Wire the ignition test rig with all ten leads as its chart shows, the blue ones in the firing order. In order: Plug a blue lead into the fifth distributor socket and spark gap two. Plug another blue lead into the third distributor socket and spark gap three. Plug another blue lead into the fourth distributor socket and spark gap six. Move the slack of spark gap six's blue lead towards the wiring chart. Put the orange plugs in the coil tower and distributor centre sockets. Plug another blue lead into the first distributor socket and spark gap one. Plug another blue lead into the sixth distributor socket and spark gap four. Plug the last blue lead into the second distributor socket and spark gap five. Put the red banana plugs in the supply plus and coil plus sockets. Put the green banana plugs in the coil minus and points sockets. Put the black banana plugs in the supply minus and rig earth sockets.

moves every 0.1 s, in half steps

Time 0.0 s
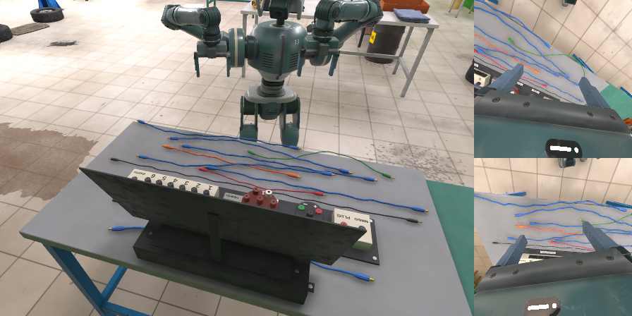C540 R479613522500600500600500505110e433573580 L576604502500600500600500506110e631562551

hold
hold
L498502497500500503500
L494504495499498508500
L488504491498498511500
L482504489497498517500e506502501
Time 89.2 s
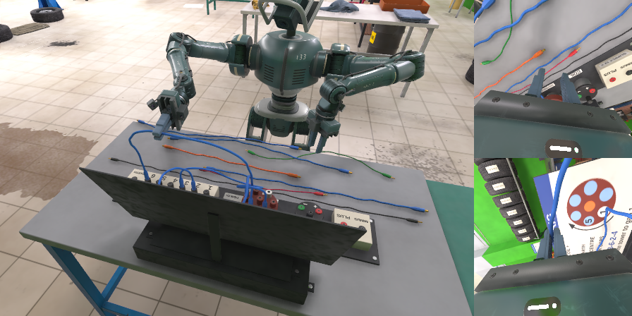C540 R449601399478515404504599514005e446587528 L572648446493600497543500410032e645585477

R483500409492500503500e563526424
R483506416494500502500e572528425
R484512425494500502500e578536428
R489512444496500501500
R493508463497502500540
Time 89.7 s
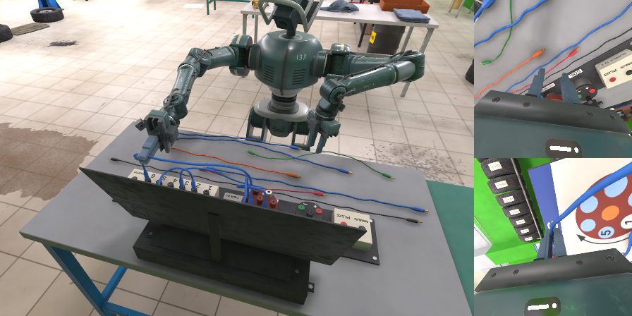C540 R445604379478510403503600510005e466595508 L572649446493600497543500410032e645585477

R496498481497502500540
R501494494498500501540
R500496500498500501540
R500498500500500500540
R502500499501500502540
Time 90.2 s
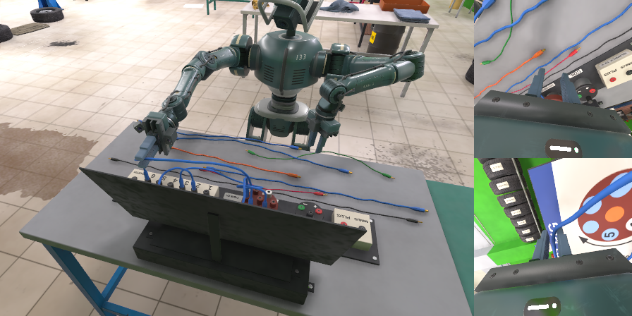C540 R445603378478509403502600509021e471597505 L572648446493600497543500410032e645585477

R502498499501500502540
R500502500500500500540
hold
hold
hold
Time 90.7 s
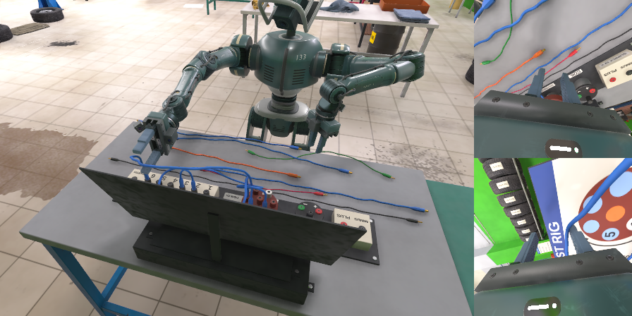C540 R445603378478509403502600509065e471596505 L572649446493600497543500410032e645585477

hold
hold
hold
R501512504502500499500 L498502501500502497500
R503516510e461516518 L497502502502504496500
R505516521 L494504505502506493500
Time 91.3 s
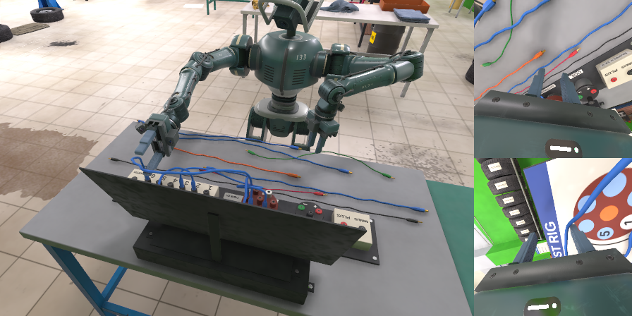C540 R445606380477510403503599510065e467598507 L572649446495600498541500409032e644585477

R509516536498500501500 L490506507503508490500
R515514554 L487506509506510488500
R516512570 L487508509505512486500
R514508584504500499500 L487508509505514486500
R511504596510500497500 L487508509505514486500
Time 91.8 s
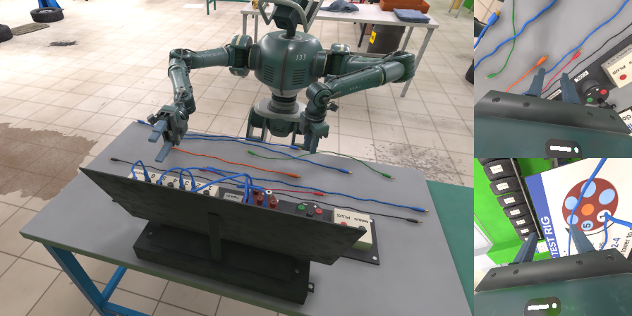C540 R449609398477511403503599511065e447600522 L568651449507600502531500405032e635584474

R504502604516502495500 L487506509505514486500e460490492
R498500606521504495500 L487508509504512485500
R495500608524504495500 L487508509504512485500
R495504608525504494467e468466585 L489508508502514486500
R495508601526506495500 L489506508502514486500
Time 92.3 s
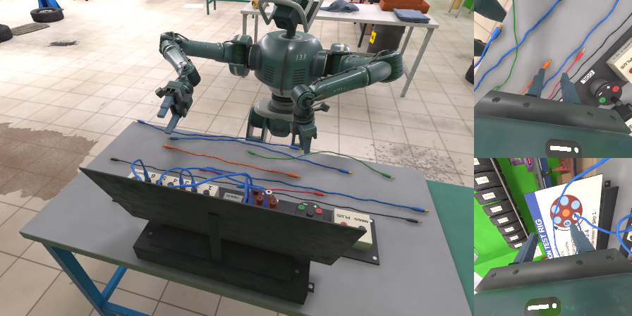C540 R448608424475528407508596527064e434591545 L565653451520598504520500402032e624583472

R490512591528508497500 L489506508502512486500
R488522578529512496500 L486508508501512484500
R487530567532516496500 L486510508501514484500
R487534559534518500500 L488512507502514486500
R486536555536518501500 L489514505502512486500
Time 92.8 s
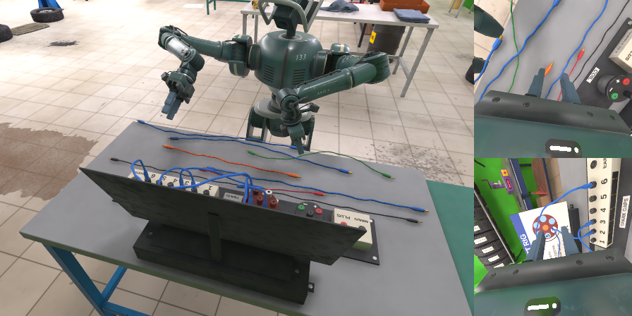C540 R445614447464554424515584552032e432588556 L562655453535594502506500400032e613584471

R486536552535518504500e509478496 L488518507501514484500
R486536552535518504500e509478496 L486520508499514486500
R486532552535518504500e508482494 L486522508499514486500
R486532552534516505500 L488522507499514486500
R486540552535514507500 L488522507498512484500
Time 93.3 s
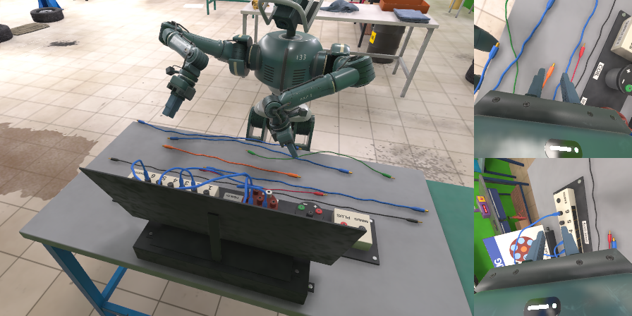C540 R442624461451573451522564573032e434584555 L558661455548587496493500400032e602587470

R487548554535514507500 L488522507498512484500
R487558554535514507500 L486522505499514486500
R489570555536512508500 L486522505498514487500
R487576554536510508500e505506479 L486522505497514485500
R487582554536510508500e507508472 L486522505497512485500
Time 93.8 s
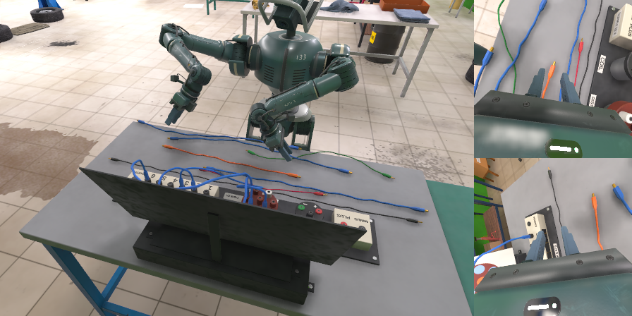C540 R438642476442580484528538588032e435585551 L554667457560579488480500402032e590591472

R489582553534510510500e502524472 L485522506497512485500
R490582554534508510500e497538472 L486522505498514487500
R490580554536506508500 L488522504496512488500
R489578553536504508500 L492524503496510491500
R489576545530504508500 L497526502498506494500
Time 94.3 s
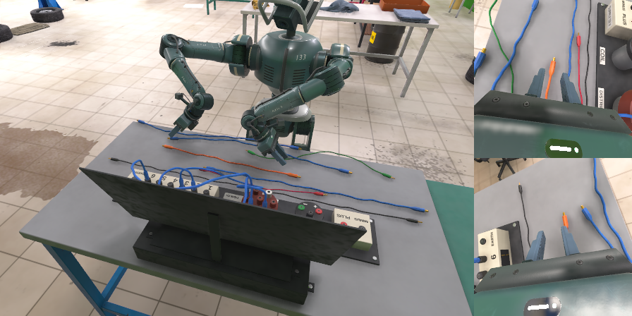C540 R435665491435575514531510594032e435593543 L551674458566572479470500405032e580597475

R487570537525502507500 L502526499499504496500e486510505
R487560527516502505500 L504526499
R490548517510500503500 L504522499
R494532509e496528498 L504516499
R496520505e494524505 L503510498
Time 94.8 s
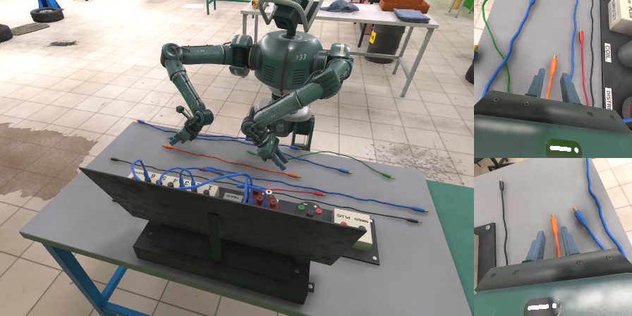C540 R433678496433570523532500595032e436600538 L552679458567571478468500405032e578600475

R497510502e498510501
Re500504500 L500502500
hold
hold
R490506503 L512506496
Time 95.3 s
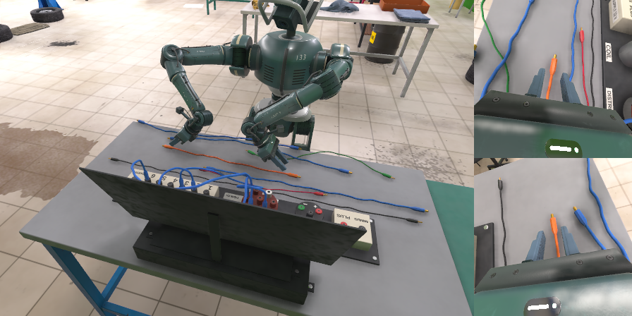C540 R432679496433571522532500595032e435602539 L553680458567571478468500405032e579600475

R476514508500502500500 L526512491
R465524510e487524522 L535522487
R461532511e487530522 L539532486
R470536510e491526514 L531534488
R485530503500500500500e496524505 L517530493
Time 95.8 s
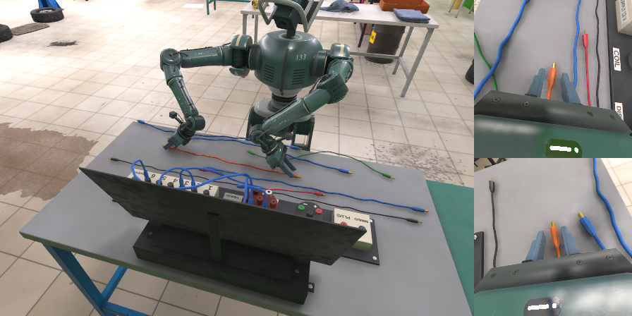C540 R424686499433570523533500594032e432607543 L561686455567571478468500405032e584603472

R496522501e496522505 L508524497
R500512500e496520505 L503514500
R498506501e500510500 L498504501
Re500504500 L498504501
hold
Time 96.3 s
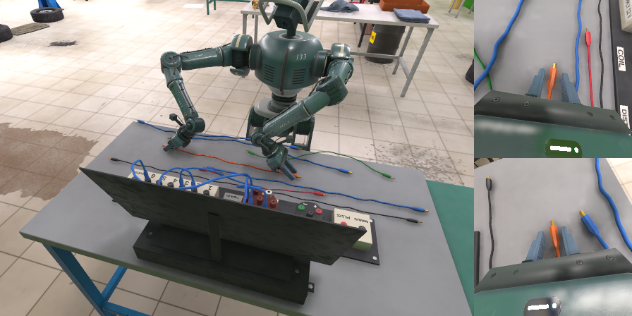C540 R424688499433570523533501594032e432611544 L562689454567571478468500405031e584605472

R500506500502500499468 L498504501500500500468
hold
hold
hold
hold
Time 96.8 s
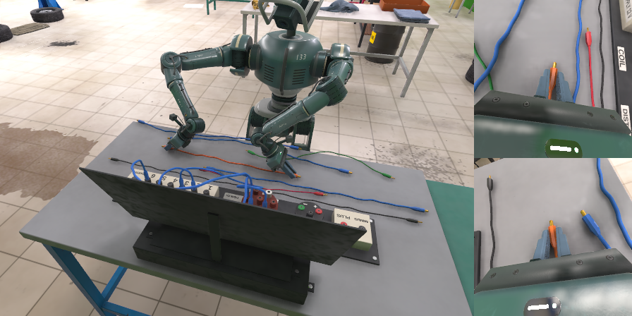C540 R424688499432570523533501594014e432611543 L562689454568570478469500405014e584605472

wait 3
R501498504 L499496498
R502488503500502497500 L499486498500500503500
R508472497498504494500 L497470500502496506500
R515456494497506490500 L497456500504492509500
R521446487495512486500 L499446496505488514500
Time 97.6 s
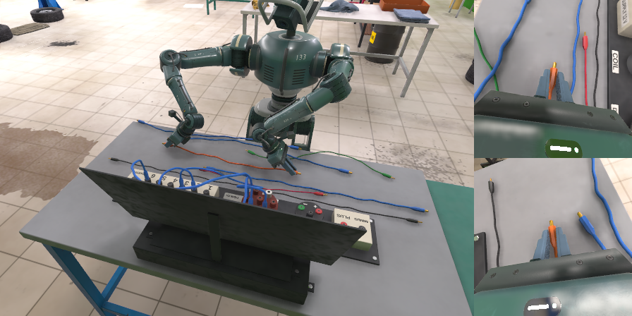C540 R425683498437574524536500593014e431609546 L561683454565573480471500404014e587600471

R524440485493516483500 L500440493504484519500e545456494
R527438483491518477500 L501436492505480524500e554454495
R529436482489520475500 L503436490505478526500e558456497
R527434480488520477500 L503436488505478526500
R529436479486520478500e500474510 L503436488505478526500
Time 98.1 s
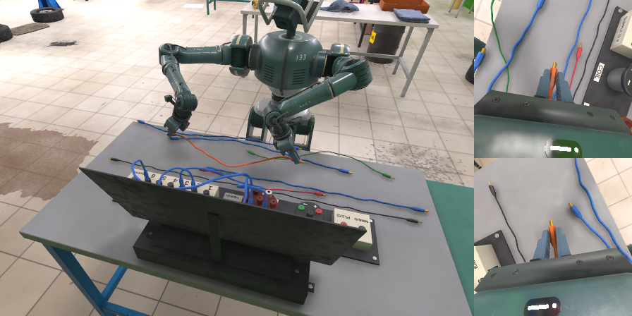C540 R433665494458587525551500586014e431603549 L562666452549587495490500401014e602589470

R534440475485520479500 L504436485503478528500
R541442468487520482500 L503440480500478527500
R552446459489518485500 L505448474499478526500
R561452451491518487500 L508452467498478524500
R569456445490518490500 L512454462497480522500
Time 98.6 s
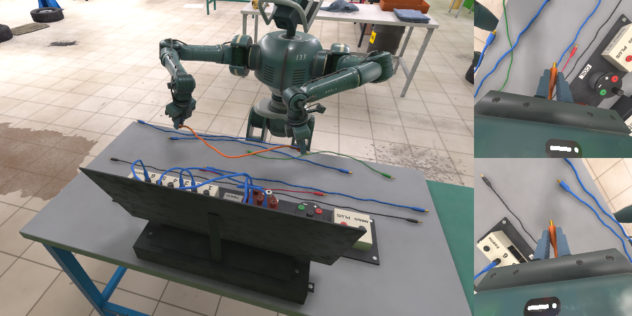C540 R446650484477595520566500575014e434597543 L563650445526597503511500401014e617583471

R572458442491518492500e534476445 L510458460497480522500e535488507
R575460440492518493500e541474440 L512458459497480522500
R577460439492518493500e543478444 L514458458495480521500
R577460439490518493500e546480444 L512458456493480520500
R574462438490518493500e548482450 L510460456493480520500
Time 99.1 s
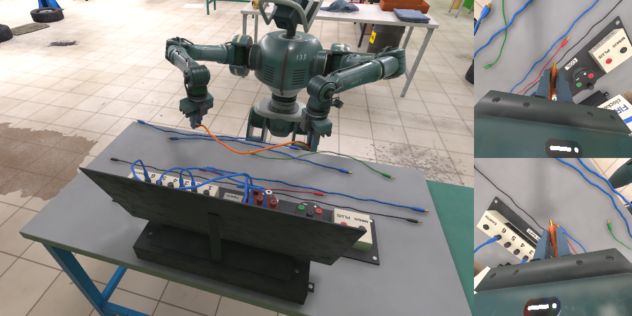C540 R466638467487598516578500563014e445591528 L566638434505600501530500405014e627581473

R574464438487518492500e548482455 L511462457493480520500
R574466438483518490500 L512466456493480520500
R575470437479518488500 L512468456490480520500
R573476437477516485500 L511472457490480520500
R572480435474516485500 L511474457489482518500
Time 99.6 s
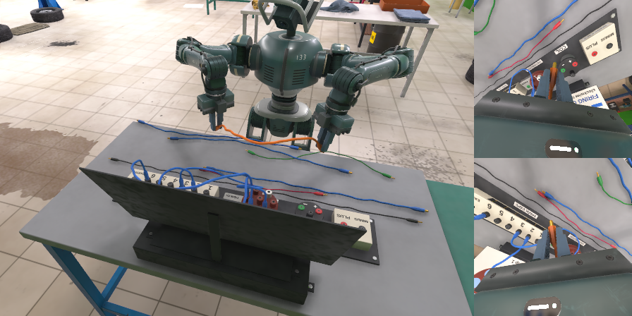C540 R487629450500600501588500548014e457588517 L569629422486599493548500412014e634581475

R572480435472518486500e530492480 L512476456490482517500
R573478437471518487500e531488482 L512476456489480518500
R573476437469516488500 L512476456487480517500
R572480435469516488500 L512478456487482517500
R566486434470516490500 L510484456486482518500
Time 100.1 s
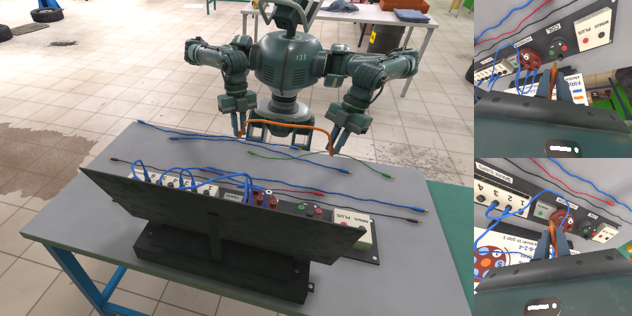C540 R507623432510596473594500533014e466586511 L573622410473594478563500422014e638582476

R557502439471512491500 L504504458485484516500e518506504
R547522443471510491500 L493522460485488516500
R533546446471506491500 L482548461483494517500
R522568449472502493500e494536492 L472570461481498519500
R516580451474500495500e492542493 L467582462481498519500
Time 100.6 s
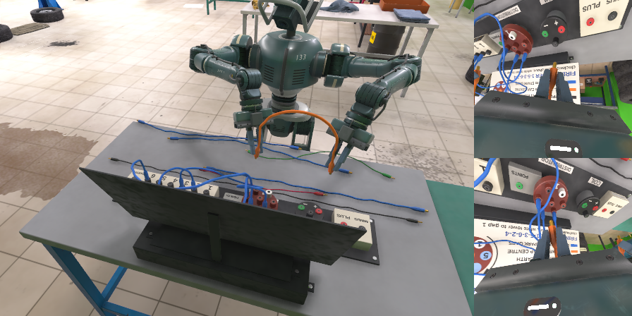C540 R518631416514584448597500525014e470592507 L570632398461583462570500428014e642589475

R514582455475500493500e494546492 L466584468483498517500
R510582460478500494500 L469582471485500516500
R507574465484500495500 L474574475487500512500
R505560474490500497500 L480560480492500509500
R504546482494500499500 L486546488e487522492
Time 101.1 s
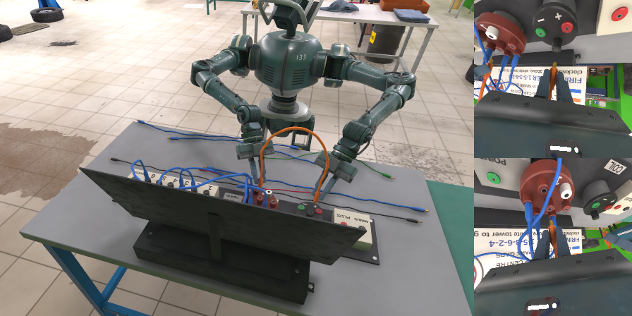C540 R521651405517573434597500525014e471605504 L562653391451572451570500429014e641601471

R503530490 L492530493498500501500e489508495
R502518496 L496518495
hold
hold
hold
hold
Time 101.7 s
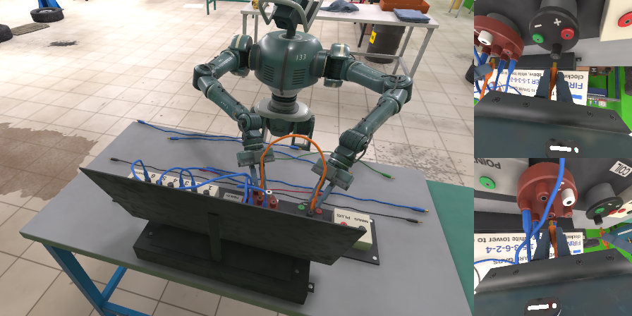C540 R522656404517573433597500525014e472608503 L561657390450571451570500429014e639603470

R500504500 L498504501
R500506500 L498510501
R500510500 L498514501
R498512501 L497516500
R498514501 L497518500
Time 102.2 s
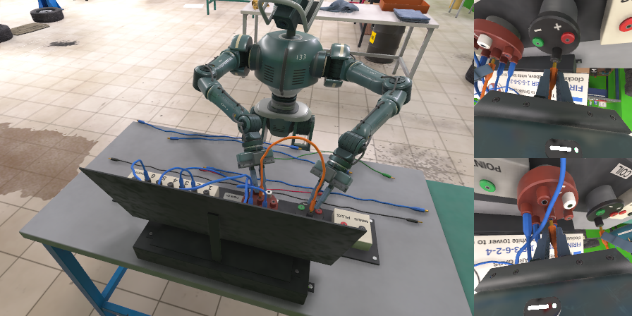C540 R522658404517573434597500525014e472609503 L561660390450572451570500429014e638604470

R500516500 L500516500
R500516500 L500518500
R500518500500500500500 L500520500
L500518500
hold
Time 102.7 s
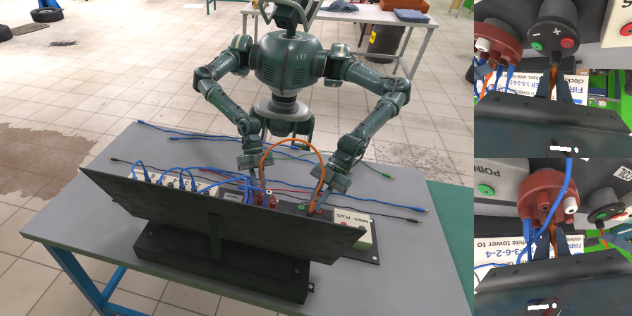C540 R522660404517571432597500525014e472610503 L561661390450571450570500429014e638605470

hold
L499514498
hold
R500510500 L499514498
R498520501 L500522500
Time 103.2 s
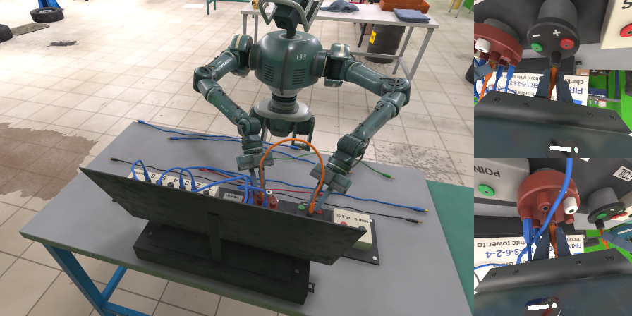C540 R522660404517571432597500525014e472610503 L561662390450571450570500429014e638605470

R500530503 L500532500
R500538503 L501542502
R500548503 L501552502
R500552503e504516499 L501558502
R500554503e508512497 L501562502
